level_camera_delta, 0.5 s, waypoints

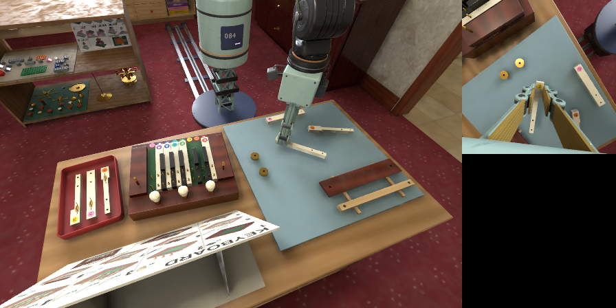R 181 494 471, 0 100 -1, 40 1 92, 21. Camera 1332, 2 78 62, 100 -2 0

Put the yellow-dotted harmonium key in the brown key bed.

R410428490502532501490
